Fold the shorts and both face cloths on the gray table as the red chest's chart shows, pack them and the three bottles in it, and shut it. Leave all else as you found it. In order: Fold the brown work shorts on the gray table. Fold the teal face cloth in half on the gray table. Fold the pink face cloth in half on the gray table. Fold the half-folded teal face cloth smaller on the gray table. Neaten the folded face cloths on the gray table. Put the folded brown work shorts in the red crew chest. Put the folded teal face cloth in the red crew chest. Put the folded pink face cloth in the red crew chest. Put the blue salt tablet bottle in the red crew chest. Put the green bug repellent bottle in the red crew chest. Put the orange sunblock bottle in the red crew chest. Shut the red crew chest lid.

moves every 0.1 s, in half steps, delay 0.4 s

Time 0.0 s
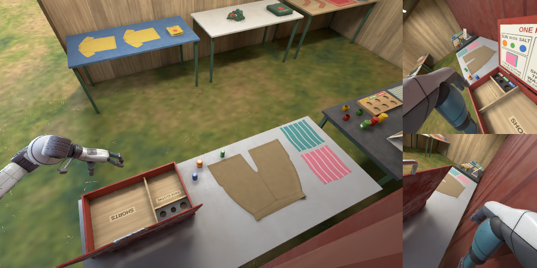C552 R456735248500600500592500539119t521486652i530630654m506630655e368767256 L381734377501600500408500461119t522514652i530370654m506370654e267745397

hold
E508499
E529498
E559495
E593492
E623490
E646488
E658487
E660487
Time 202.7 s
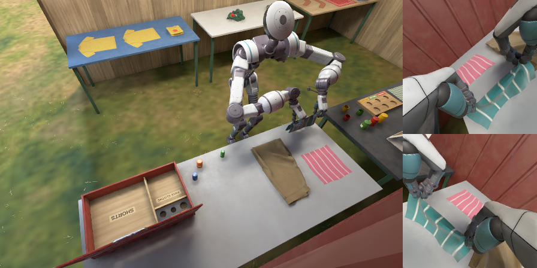C552 R682803519500600500556500417000t522549652i530568654m506567654e557765503 L726802537501600499481501598000t522452654i531435655m505441654e789758657

hold
hold
hold
hold
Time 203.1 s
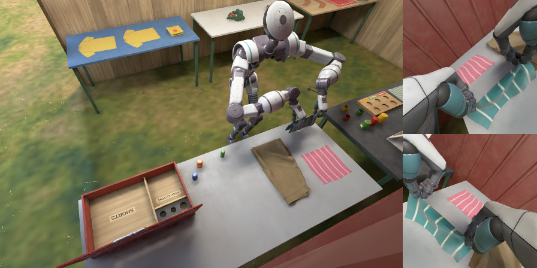C552 R682803519500600500556500417000t522549652i530568654m506567654e557765503 L726802537501600499481501598000t522452654i531435655m505441654e789758657

R502508497 L502508497
R502518492 L504516493
R503524490 L506524490
R503522486 L505524487
R505522482 L506526485
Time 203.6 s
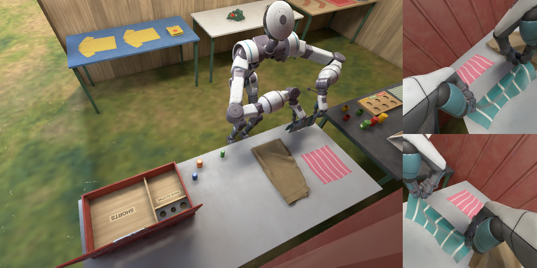C552 R682803519500600500556500417000t522549652i530568654m506567654e557765503 L726802537501600499481501598000t522452654i531435655m505441654e789758657

R506524481 L507526483
R508526482e497504501 L508526482
R507526479 L509524480
R508526477 L511526476
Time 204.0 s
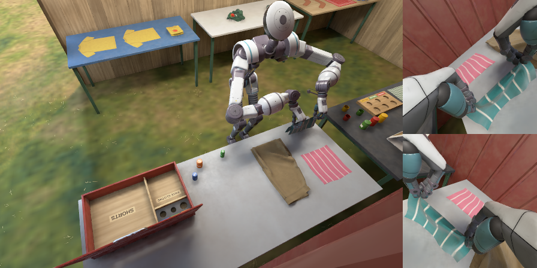C552 R683808516500600500556500417000t522549652i530568654m506567654e557767504 L727808535501600500481500598000t522452654i531435655m505441654e789761656

R508526474 L511526476
R509526473 L512528475
R510526471 L512526475
R511526472 L513526473
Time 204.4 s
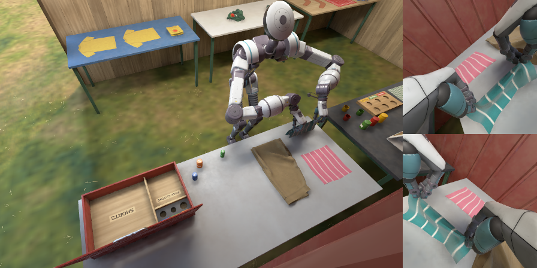C552 R684813512500600500556500417000t522549652i530568654m506567654e557768505 L729813530501600500481501598000t522452654i531435655m505441654e788764654

R510526471 L511526472
R510524471e502502501 L511526472
R510526471e502500501 L513526473
R510524471e503502499 L514524471
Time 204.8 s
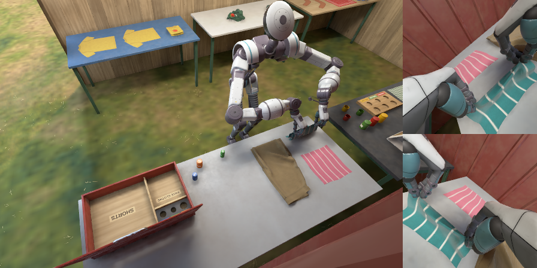C552 R686818506500600500556500417000t522549652i530568654m506567654e557770505 L732818525501600500481500598000t522452654i531435655m505441654e786767651

R510526471 L514524471e496508482
R508524470 L514524471
R510520471 L513520473
R509522473 L510522474
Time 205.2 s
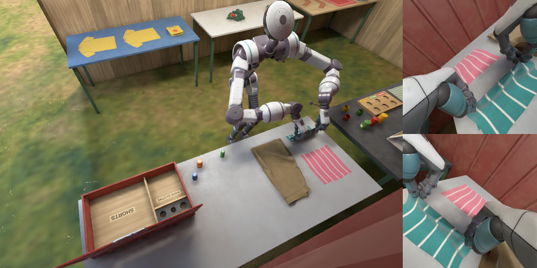C552 R688823501500600500556500417000t522549652i530568654m506567654e558771506 L734823520501600500481500598000t522452654i531435655m505441654e785769648

R509522473 L512520475
R509520473 L512518475
R508520474 L512518475
R507518476 L511518476
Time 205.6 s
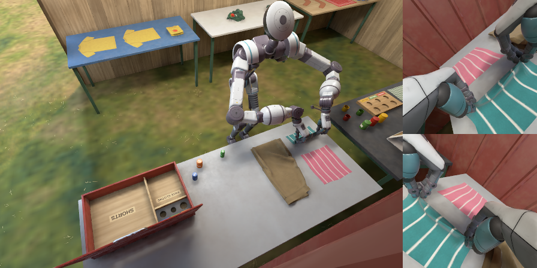C552 R691828495500600500556500417000t522549652i530568654m506567654e559772506 L736828513501600500481500598000t522452654i531435655m505441654e784772643

R506516478 L509516480
R506514481 L510514483
R505514482e505498498 L509512484t503464484i497524489m502509495
R502508488t501508497i499496498m500501500 L506508490t502475489i497515493m501501497
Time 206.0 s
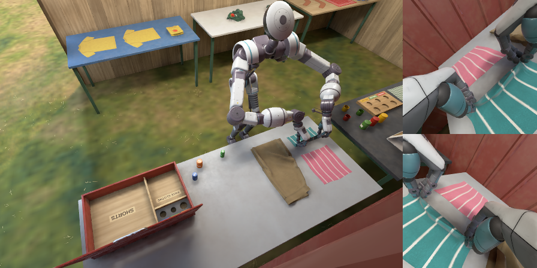C552 R693832489500600500556500417000t522549652i530568654m506567654e561774506 L738832508501600500481500598000t522452654i531435655m505441654e782774639

Rt500494500i499507500m500510501 Lt500498496i499496498m500486500
Rt500485501i499515500m500515501 Lt500514499i500484499m500477501
Rt500482501i500515500m500514500 Lt500518500i501479500m501479501
Rt500488501m500508500 Lt500518501i500484500m501487501
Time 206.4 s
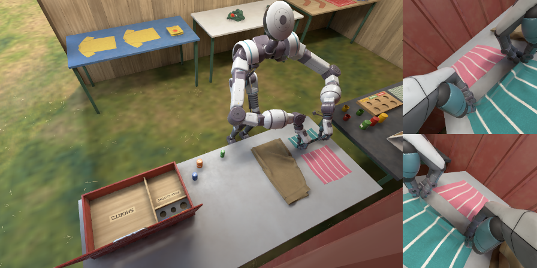C552 R694835486500600500556500417000t522549652i530568654m506567654e562774506 L740835505501600500481500598000t522451654i531435655m505441654e781776638

R500500500i500503500 Lt500507501i500495500
hold
R501500498 L501500498t500499500
R503498490 L505498491i500501500
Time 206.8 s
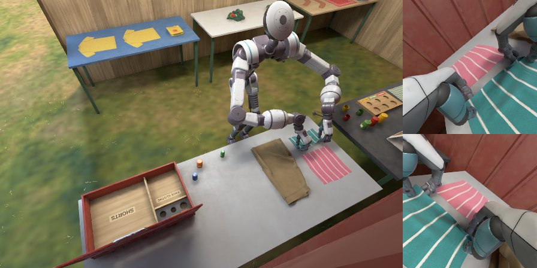C552 R694835486500600500556500417029t522534653i530583654m506583654e562774506 L740835505501600500481501598029t522466653i530415655m506418654e781776637

R507496483 L508496482
R509492475 L510492474
R511488472 L511486472
R509478473 L512476475
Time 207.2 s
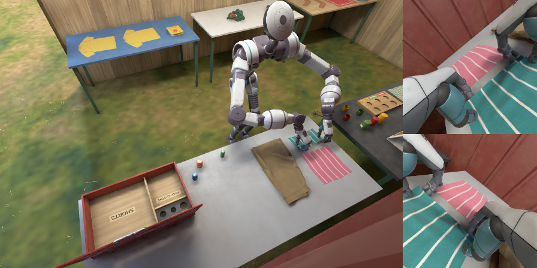C552 R694835485500600500556500417030t522533653i530583654m506583654e562774506 L740835504501600499481501598031t522467653i530416654m506416654e781776637

R507470479 L512470479e504482481
R503460483 L509462484
R501456487e501474489 L508456491
R499456490e499474490 L506456494
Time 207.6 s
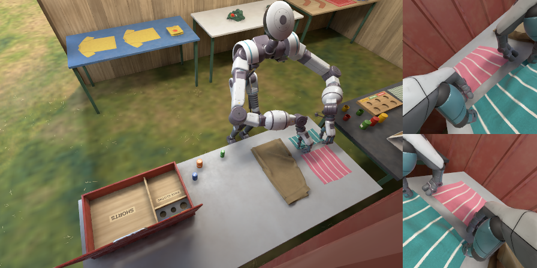C552 R696833480500600500556500417030t522533653i530583654m506583654e564773505 L742832500501600500481501598030t522467653i530417654m506416654e780776634

R499456493e498476492 L507454495
R498456495e498478492 L505456498
R496458495 L507458499
R495462497 L504462500
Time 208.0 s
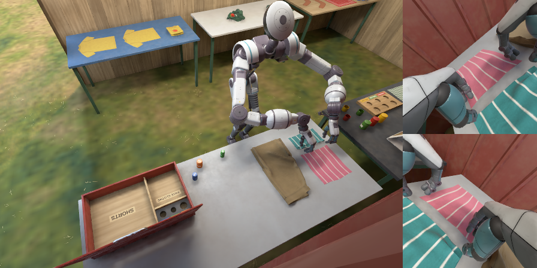C552 R696824477500600500556500417030t522533653i530583654m506583654e564768503 L744824497501600499481501598030t522467653i530417654m506416654e781771631

R497462496 L504464500
R497468496 L504468500
R497476498 L504474500
R498486499 L502484501
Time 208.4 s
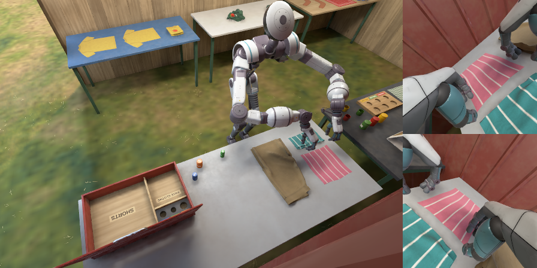C552 R696815476500600500556500417030t522533653i530583654m506583654e564764502 L745815496501600499481501598030t522467653i530417654m506416654e783768630

hold
hold
hold
R503502490t500499500i500501500m500501500 L503502490t500501500i500499500
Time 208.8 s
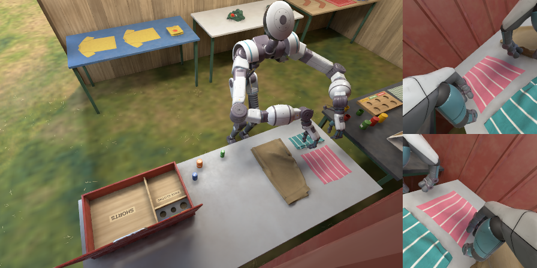C552 R695810476500600500556500417030t522533653i530583654m506583654e563761501 L746810497501600499481501598030t522467653i530417654m506416654e783766630

R508504482i500502500m500502500 L505504480t500502500i500498500m500498500
R512506470t500498500 L506508469
R515508465e516494495 L510510462t500502500i500498500m500498500
R519510458t500498500i500502500m500502500e521494496 L511512456
R521512454e524496498 L513512452500500500500t500502500i500498500m500498500
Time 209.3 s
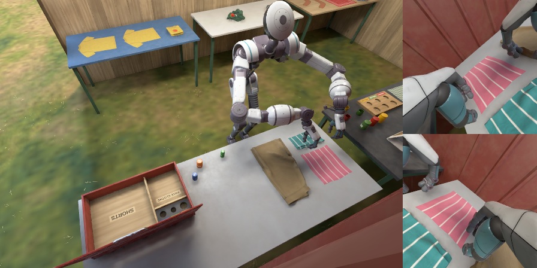C552 R696810474500600500556500417032t522532653i530584654m506584654e564762501 L746810495501600499481501598032t522468653i530416654m506416654e783767628

R521516450t500498500i500502500m500502500 L513514445
R522520448 L514518443t500502500i500498500m500498500
R523524447t500498500i500502500m500502500 L513524441
R523526444t500498500 L515526442t500502500i500498500m500498500e480504454
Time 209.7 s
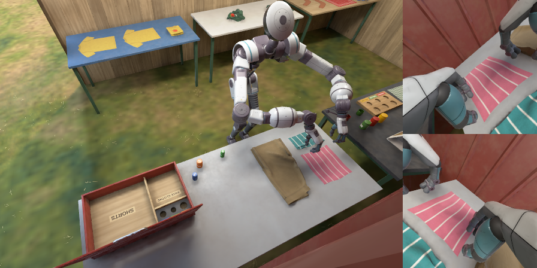C552 R699811467500600500556500417035t522530653i530586654m506586654e567761500 L748812488501600500481500598035t521470653i530414654m506414654e781768623

R524528445t500498500i500502500m500502500 L515530442
R522534448t500498500e536504502 L514534446t500502500
R522538453t500498500i500502500m500502500 L511538451t500502500i500499500m500499500
R517542457t500498500 L513540457t500502500i500498500m500498500
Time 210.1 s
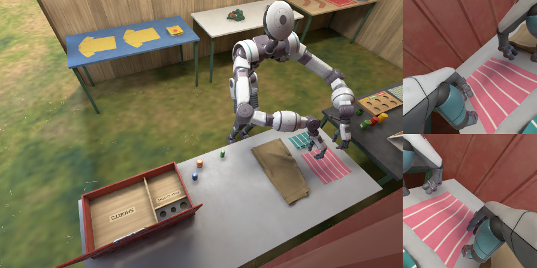C552 R704816455500600500556500417039t521528653i530588654m506588654e575762500 L751817474500600500481500598040t521472653i530412655m506412654e776770611

R514546467t500498500i500502500m500502500 L509546464t500502500
R510546474 L507548472500500500500
R508542482 L505544480
R504542489 L502540488
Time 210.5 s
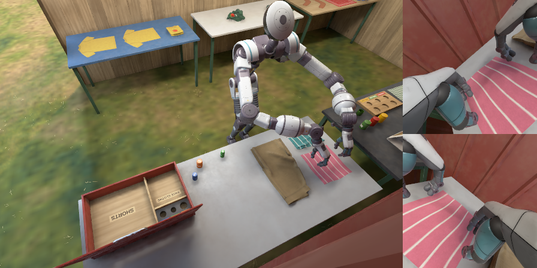C552 R708823446500600501556501417043t521527653i530590654m505590654e581763501 L754823465500600500481500598043t521473653i530410655m506410654e772771605

R503534495 L501534494
R503526499e506506501 L499526497
R501514498 L500514500
hold
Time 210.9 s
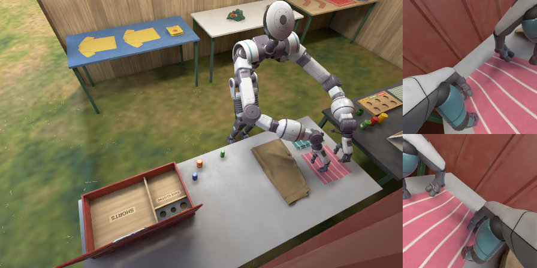C552 R710832441500600500556500417046t521525653i530591654m505591654e586766503 L755832460500600501481499598046t521475653i530409655m506409654e767774599

hold
hold
hold
R500502500 L500504500
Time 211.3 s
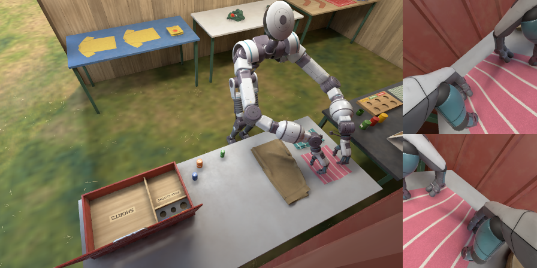C552 R711836440500600500556500417046t521525653i530591654m505591654e588768503 L755836459500600500481500598046t521475653i530409654m506409654e765777599

R500504500 L500506500
R500508500 L500508500
R500508500t500499500
Li499500500
R500508500
L500510500
hold
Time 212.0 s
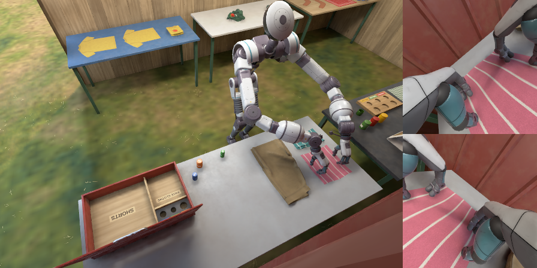C552 R711836440500600500556500417046t521525653i530591654m505591654e588768503 L755837459500600500481500598046t521475653i530409654m506409654e765777599

Lt501501501i500499501
hold
Rt501498501i500499501 L502510501
Li501499500
Rt501500500m501498500 Lt501498500i501503500m500501500
Rt500505500i500496500m500495500 L502510501t500494500i500506500m500505500
Ri500493499
Rt500505500m500495500 Lt500494499i500507499m500505500
Rt500505500i500493500m500495500 Lt500495499i500507499m500505500
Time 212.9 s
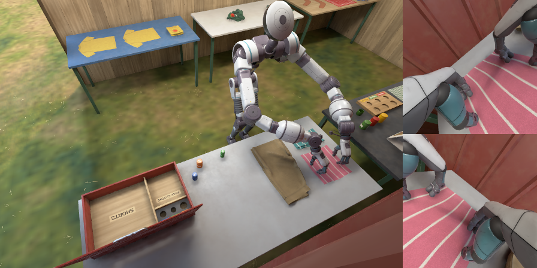C552 R711836440501600500556499417046t521525653i530591655m506591654e588769503 L755836459500600500481500598045t521475654i530409655m506409654e765777599

Rt500505500m500495500 L503508499t500495500i500506500m500505500
Rt500505500i500495500m500495500 L501508498m500505500
Rt500505500i500494500m500495500 Lt500497500i500504500m500505500
R498508499t500505500i500494500m500495500 Lt500496500i500506500m500505500
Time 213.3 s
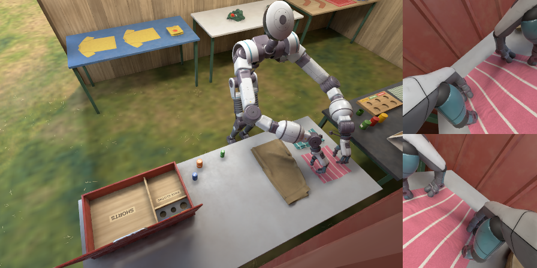C552 R711836441500600500556500417035t521529653i530584654m506585654e588769503 L755837459500600500481500598032t521469653i530417654m506415654e765777599

Rt501506500i500494500m500495500 L502510501t500495500m500505500
Rt501506500i500493500m500495500 Li500505500m500505500
Rt500506500i500493500m500495500 Lt500495500i500506500m500505500
Rt500506499i500493499m500495500 Lt500495500i500506500m500505500
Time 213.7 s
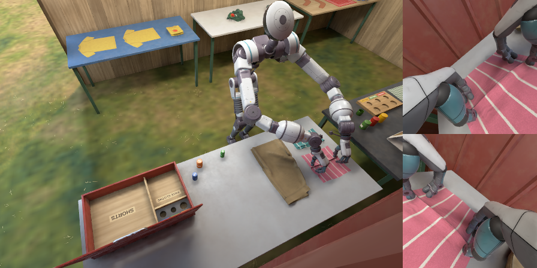C552 R711836441501600500556500417026t521533654i530579655m506579654e588769503 L755837459500600500481500598024t521465653i530421655m506421654e765777599

Rt500506499i500492499m500495500 Lt500495500i500506500m500505500
Rt500505500i500493500m500495500 Lt500495500i500507500m500505500
Ri500494500m500495500 Lt500494500i500507500m500505500
R498510499t500504500i500493499m500495500 Lt500494500i500508499m500505500
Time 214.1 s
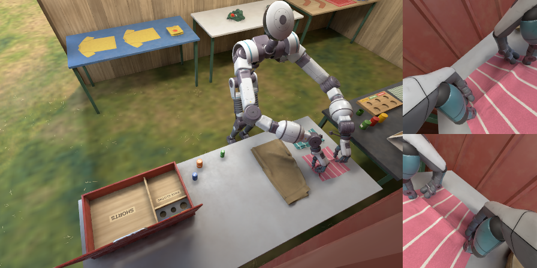C552 R711836441501600500556499417012t521540654i530572655m506573654e588769503 L755836459500600500481500598013t521460653i530427655m506427654e765777599

Rt500505500m500495500 L503510502t500494500i500507498m500505500
Rt500506500m500495500 Lt500494500m500505500
Rt500502500m500499500 Lt500497499m500502500
R499510497t501515495i499488496m500495498 Lt501485495i499512496m500505498
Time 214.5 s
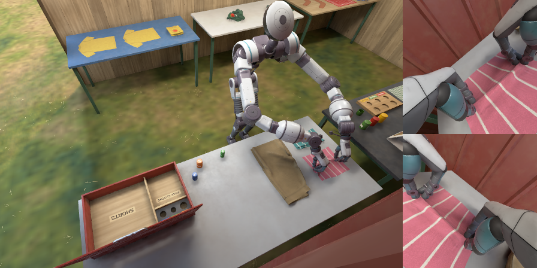C552 R711836440501600500556499417001t521545654i530566656m506567655e588769503 L755836459500600499481501598000t521454654i530433656m506433655e765777599

Rt503528489i498480492m501490495 Lt503473489i498520492m501508495
Rt504537483i498475488m501487493 Lt504464483i497526488m501511493
R499508497
Ri498477489 Lt505469485m501508496
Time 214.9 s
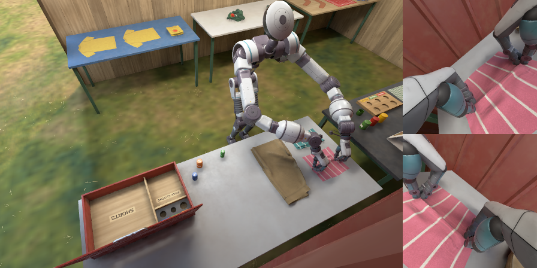C552 R711836441501600500556500417000t521547654i531563655m506564655e588769503 L755836459500600500481500598000t522451654i531436655m506437655e765777599

Rt506535484
hold
hold
hold
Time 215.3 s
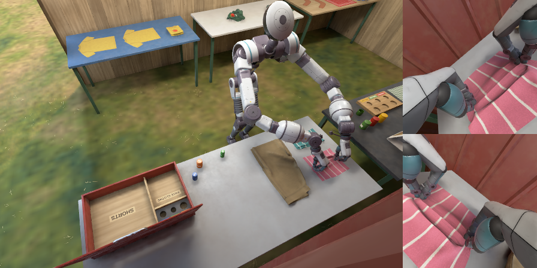C552 R711836441501600500556500417000t520548653i529561654m504561654e588769503 L755837459500600500481500598000t520446652i531438655m506440653e765777599

R498502499 L502500501
R498494499 L502492501
R498482499 L502482501
R498472499 L500474500
R499466502 L499466502
R500464504 L496462503
